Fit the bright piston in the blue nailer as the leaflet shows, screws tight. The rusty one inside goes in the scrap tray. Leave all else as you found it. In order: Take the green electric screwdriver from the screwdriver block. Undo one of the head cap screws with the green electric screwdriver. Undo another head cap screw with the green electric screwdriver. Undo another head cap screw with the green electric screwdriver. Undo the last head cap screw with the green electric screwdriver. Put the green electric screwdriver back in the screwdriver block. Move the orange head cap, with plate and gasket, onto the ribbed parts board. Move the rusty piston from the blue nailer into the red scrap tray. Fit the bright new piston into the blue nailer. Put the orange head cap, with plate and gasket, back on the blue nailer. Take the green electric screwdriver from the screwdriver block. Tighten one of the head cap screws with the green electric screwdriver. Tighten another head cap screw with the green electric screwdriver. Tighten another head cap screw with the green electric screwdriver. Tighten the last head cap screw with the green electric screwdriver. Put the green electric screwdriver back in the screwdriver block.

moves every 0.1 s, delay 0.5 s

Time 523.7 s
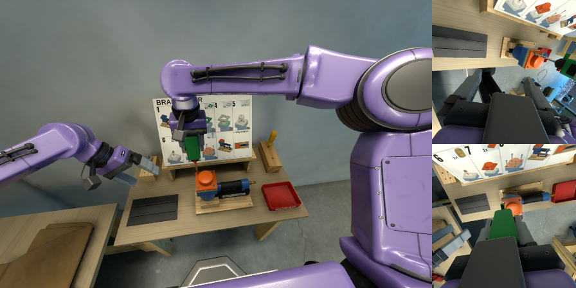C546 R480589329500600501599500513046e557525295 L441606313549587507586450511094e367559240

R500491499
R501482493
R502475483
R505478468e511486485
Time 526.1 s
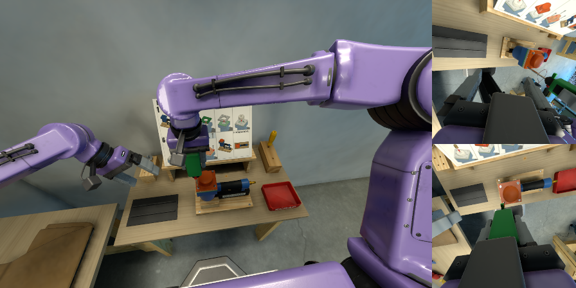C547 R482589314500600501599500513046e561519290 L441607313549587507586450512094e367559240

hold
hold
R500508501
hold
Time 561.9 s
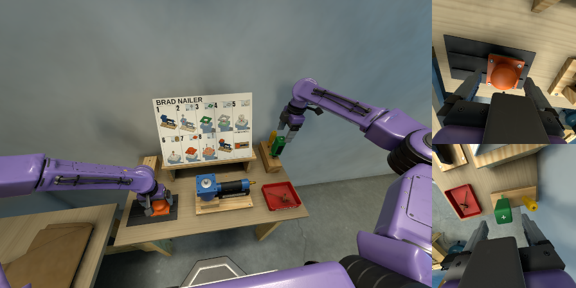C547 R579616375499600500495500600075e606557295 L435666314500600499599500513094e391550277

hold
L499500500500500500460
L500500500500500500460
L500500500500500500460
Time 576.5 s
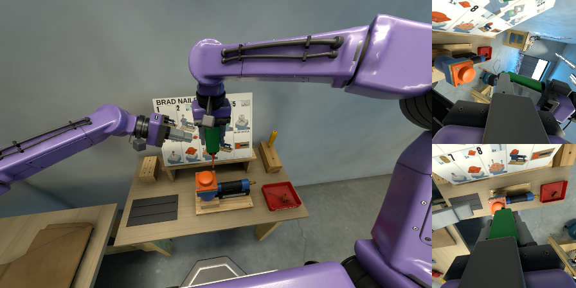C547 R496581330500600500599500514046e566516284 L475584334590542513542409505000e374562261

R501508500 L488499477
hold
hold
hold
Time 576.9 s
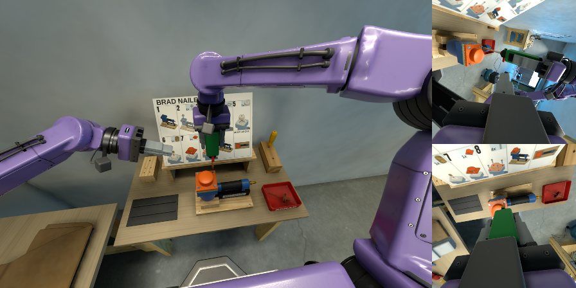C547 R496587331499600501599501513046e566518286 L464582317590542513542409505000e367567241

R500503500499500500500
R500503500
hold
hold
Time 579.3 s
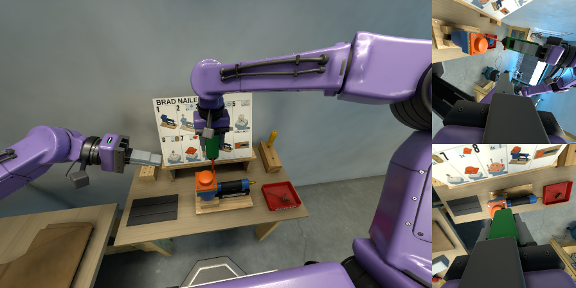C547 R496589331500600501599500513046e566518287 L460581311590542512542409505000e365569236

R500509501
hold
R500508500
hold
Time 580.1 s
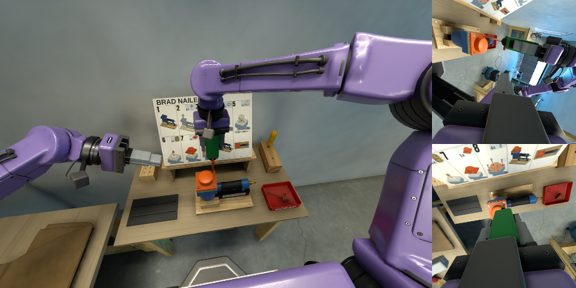C546 R496589331500600501599500514046e566518287 L460581311590542512542409505000e365569236

R500508500
hold
hold
R500508500499499501500
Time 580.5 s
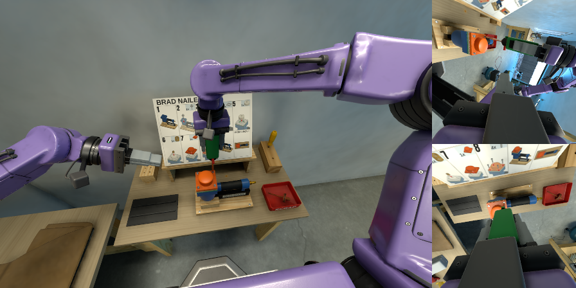C547 R496589331500600501599500515046e566518287 L460581311590542512542409505000e365569236

R500506501499497500500
R500497501
R499486500
R495475494
R489466484500501501500
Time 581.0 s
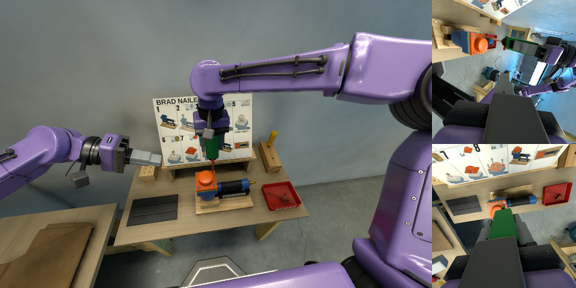C547 R496589331500600501599500515046e565518287 L460581311590542512542409505000e365569236

R478473468500502500500e489488485 L501499498500500500500
R469485457500503500500 L500500498
R466500456500503500500
R471511463
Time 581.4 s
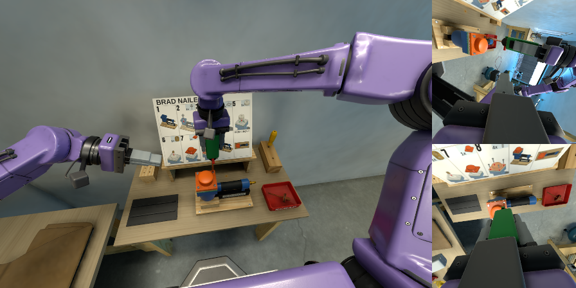C547 R496588331500600500599500517046e566517286 L460581311590542512542409506000e365569235

R481518475
R491521487
R498521495
R500518499
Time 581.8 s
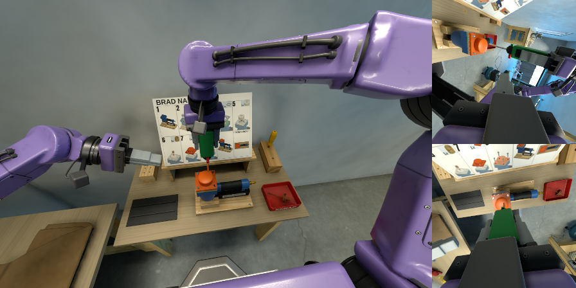C547 R489580322500600501599500515046e561514281 L460581311590542512542409505000e365569235

hold
R500506500
R500506500
hold
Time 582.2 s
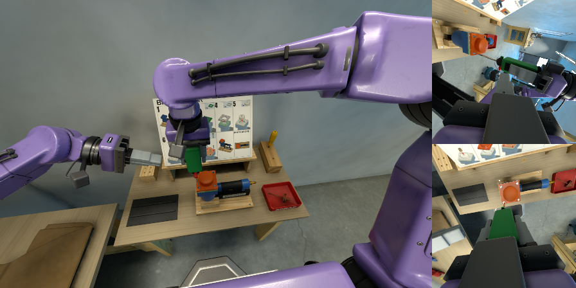C547 R482586313499600501599500514046e558513280 L460582311590542512542409506000e365569235

hold
hold
hold
R500507500
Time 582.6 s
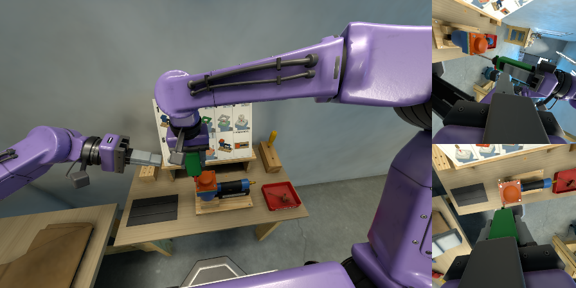C547 R482588314500600501599500514046e557513281 L460582311590542512542409505000e365569236

hold
R500508501
hold
hold
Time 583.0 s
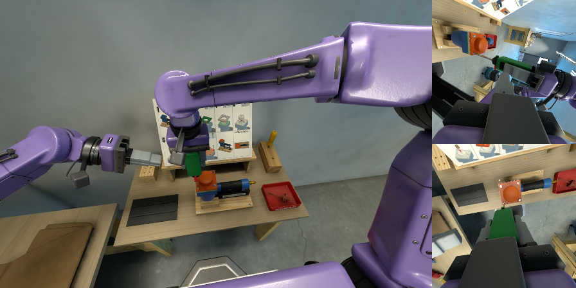C547 R482588314499600501599500514046e557513280 L460582311590542512542409506000e365569235

hold
hold
R500508501
hold
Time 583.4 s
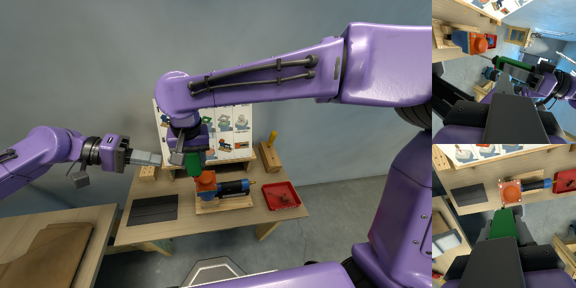C547 R482589314500600501599500514046e557513280 L460582311590542512542409505000e365569236

hold
hold
R500508501
hold
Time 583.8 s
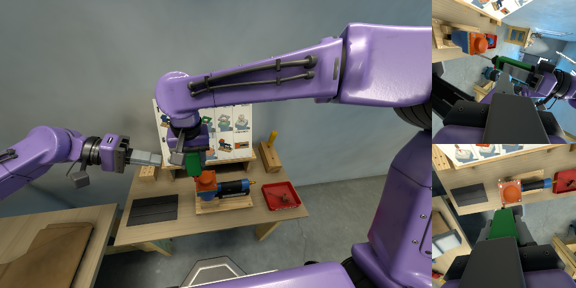C547 R482589314500600501599500514046e557513281 L460582311590542512542409505000e365569236

hold
hold
R500508501
hold
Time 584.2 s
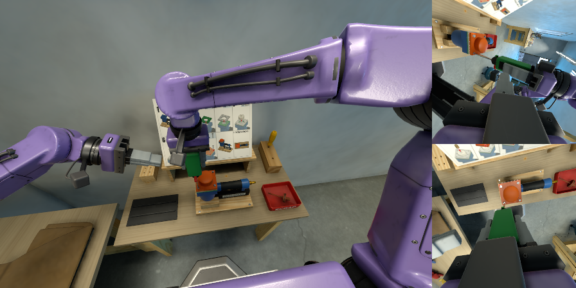C547 R482589314499600501599500514046e557513281 L460582311590542512542409505000e365569236

hold
hold
R500508501
R500507500499501500500
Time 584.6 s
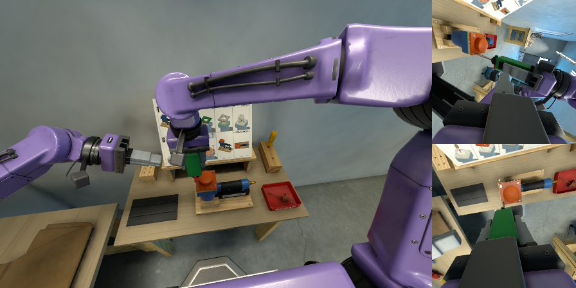C547 R482589314500600501599500514046e557513281 L460582311590542512542409505000e365569236

R500508500
hold
hold
hold
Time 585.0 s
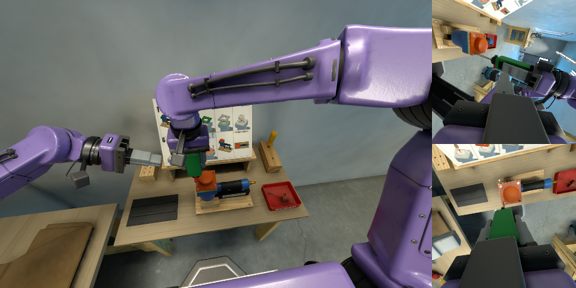C547 R482590314500600501599500514046e557513281 L460582311590542512542409506000e365569236

hold
hold
hold
R500508500499499501500
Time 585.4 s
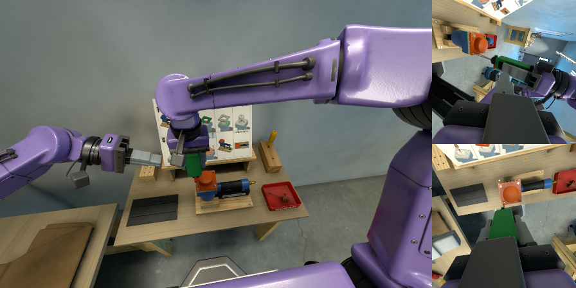C547 R482590314500600501599500514046e557513281 L460582311590542512542409505000e365569236

R500506501499497500500
R500499501
R501489501
R507479501
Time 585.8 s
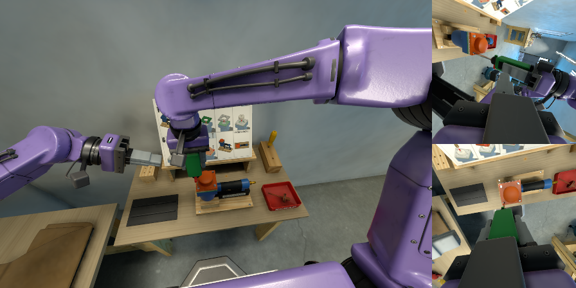C547 R482590314500600501599500514046e557513281 L460582311590542512542409505000e365569236

R515470502
R529475502500502501500 L501499498
R540486504500503501500e536498493
R540501505500504500500
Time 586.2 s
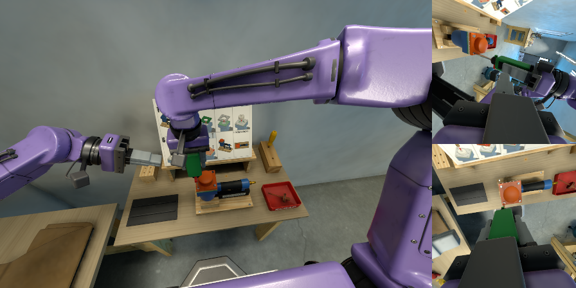C547 R482590314500600501599500516046e557513281 L460582311590542512542409506000e365569236

R533511505
R519517503
R509518501
R502516499
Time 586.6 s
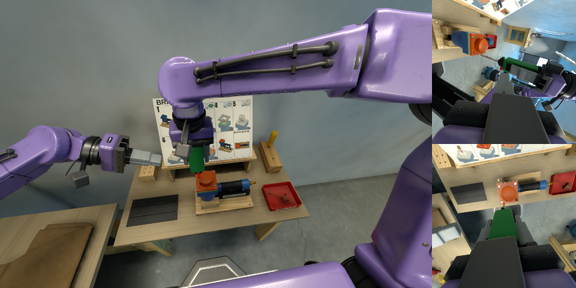C547 R486583314500600501599500517046e561512278 L460581311590542512542409506000e365569235

R500514499
R501509500
hold
hold
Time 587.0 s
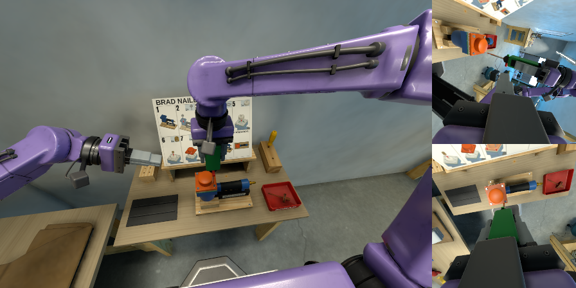C547 R497585315499600501599501513046e570512277 L460582311590542512542409506000e365569235

R500505500
hold
hold
R500505500
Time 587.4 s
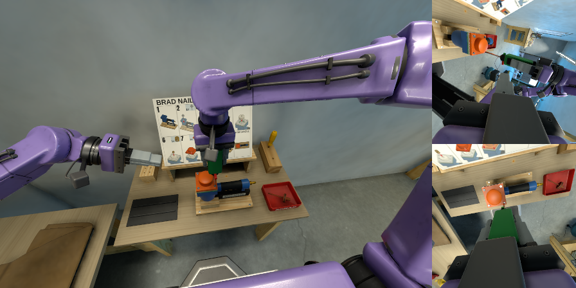C547 R498589316500600501599500513046e570513278 L460582311590542512542409506000e365569235

R500506500
R500507500
hold
R500508500
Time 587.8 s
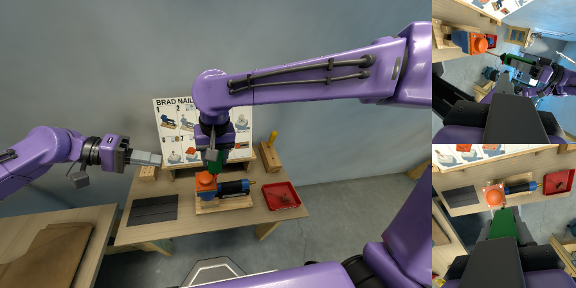C547 R498589316500600501599500513046e570513278 L460582311590542512542409506000e365569235

hold
hold
hold
hold
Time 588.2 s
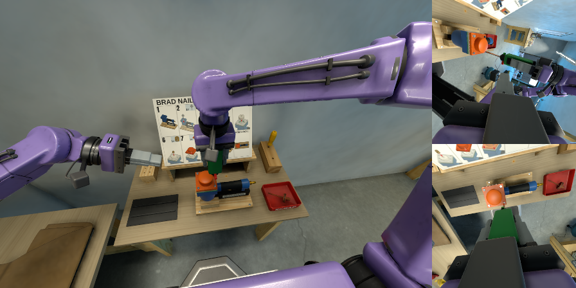C547 R498589316500600501599500513046e570513278 L460582311590542512542409506000e365569235

hold
hold
R500508500
hold
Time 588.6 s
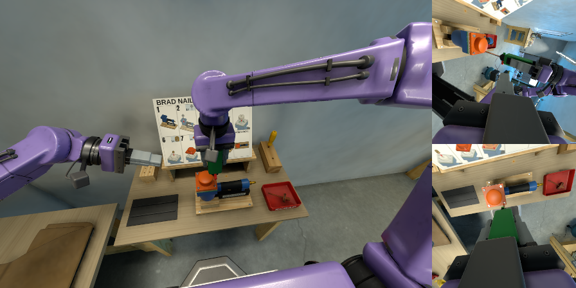C547 R498589316500600501599500513046e570513278 L460582311590542512542409505000e365569236

hold
hold
R500507501
hold
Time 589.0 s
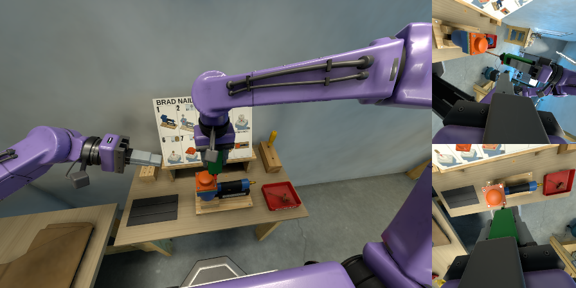C547 R498589316500600501599500513046e570513278 L460582311590542512542409506000e365569236

R500507501
R500508500
hold
hold
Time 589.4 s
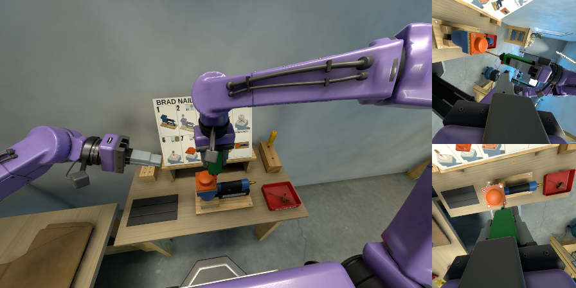C547 R498589316500600502599500513046e570513278 L460582311590542512542409505000e365569236

hold
hold
hold
hold
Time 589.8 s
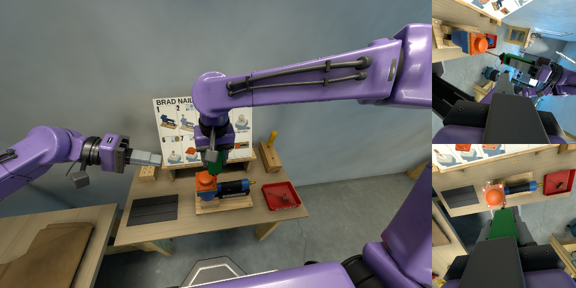C547 R498590316500600501599500514046e570513279 L460582311590542512542409505000e365569236

hold
hold
hold
hold
hold
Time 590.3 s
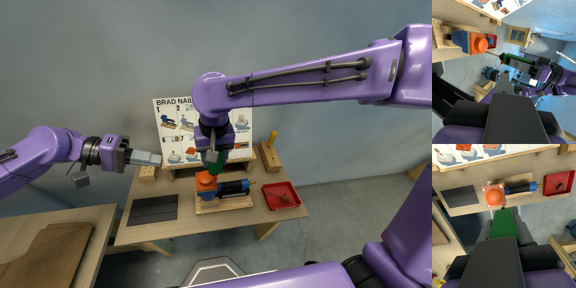C547 R498590316500600502599500514046e570513279 L460582311590542512542409505000e365569236

R500508501499499500500
R500506501499497500500
R500497501
R499485501
R494474505
R485466511
R471474521500502500500
R458487530500503500500e457508520
R455501534
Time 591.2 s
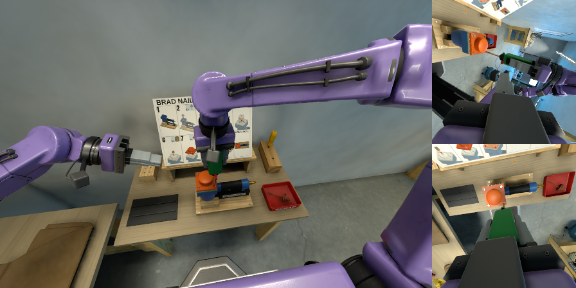C547 R498589316500600501599500517046e570513279 L460582311590542512542409506000e365569235

R460512531500503501500
R475519520
R488522509
R497520501
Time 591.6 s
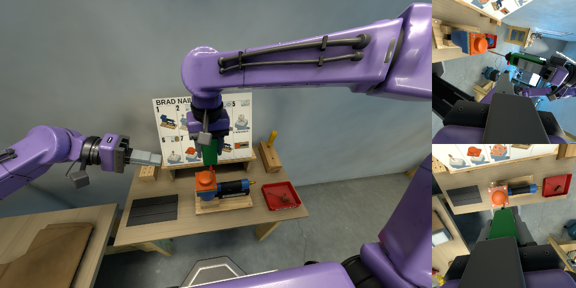C547 R491580321500600500599500515046e562513280 L460581311590542512542409505000e365569236

R500517499
R500511500
hold
R500506500
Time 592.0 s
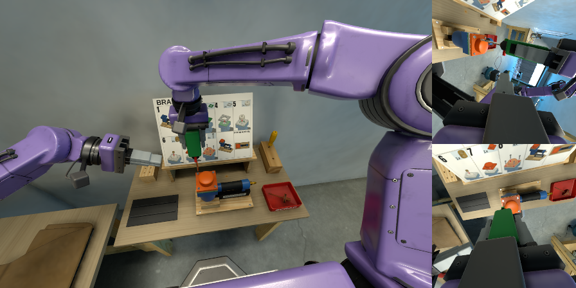C547 R481584328500600500599500513046e554517285 L461582311590542512542409506000e366569235

hold
R500506500
hold
hold
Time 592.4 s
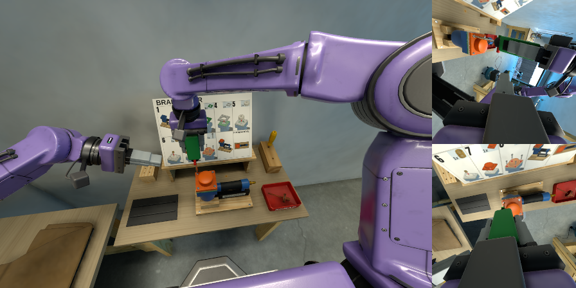C547 R480589329499600501599501513046e552518287 L460582311590542512542409506000e365569235

R500507500
R500508500
hold
R500509500499500500500
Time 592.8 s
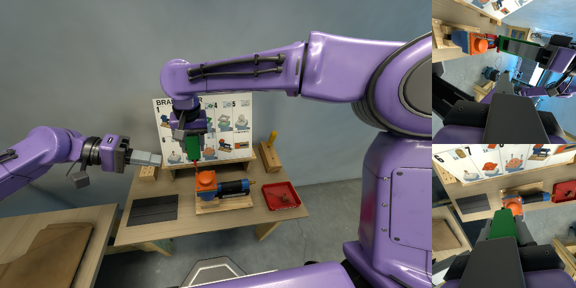C547 R480589329499600501599501513046e552518287 L460582311590542512542409506000e365569235

hold
hold
hold
hold
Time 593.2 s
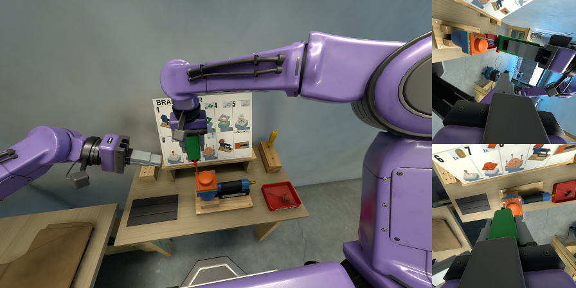C547 R480589329499600501599501513046e552518287 L460582311590542512542409505000e365569236

R500509501
hold
hold
hold
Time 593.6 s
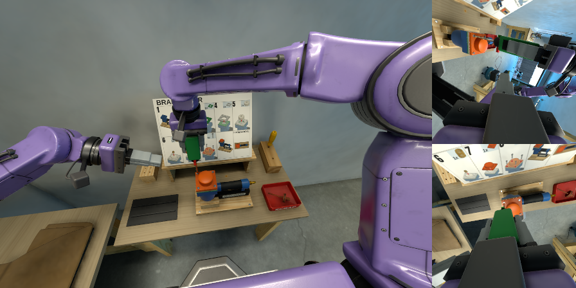C547 R480589329499600501599500513046e551518287 L460582311590542512542409505000e365569236

R500509500
hold
hold
hold
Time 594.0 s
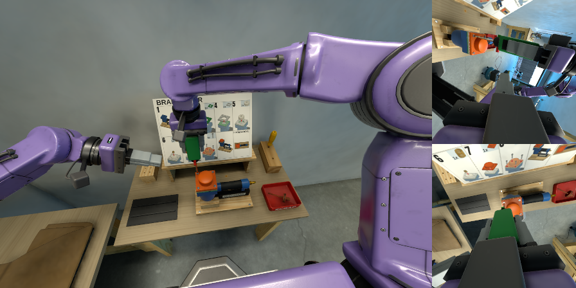C547 R480589329499600501599500513046e551518287 L460582311590542512542409505000e365569236

hold
R500509501
hold
hold
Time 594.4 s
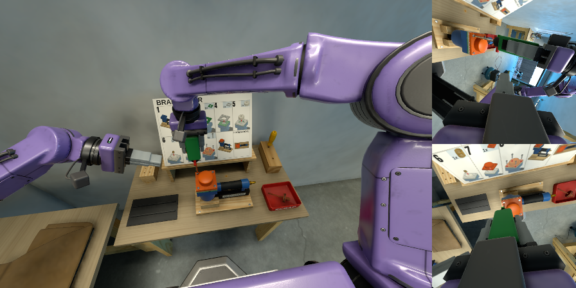C547 R480589329499600501599500513046e551518287 L460582311590542512542409505000e365569236

hold
R500508500
hold
R500509500
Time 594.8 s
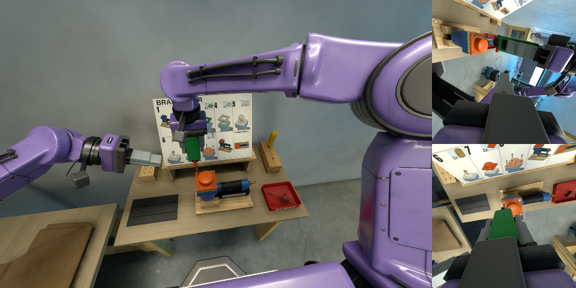C547 R480590329499600501599500513047e551518287 L460582311590542512542409505000e365569236

hold
hold
hold
hold
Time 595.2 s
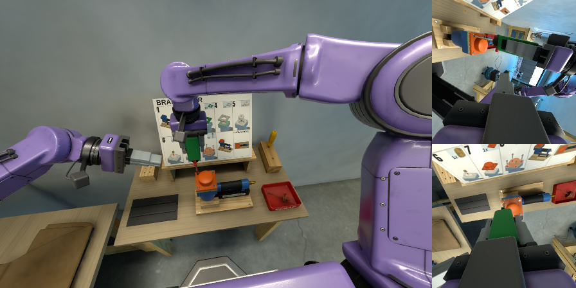C547 R480590329500600501599500514046e551518287 L460582311590542512542409505000e365569236

hold
R500508501499499500500
R500507501499497500500 L501501502
R500501500 L508505503
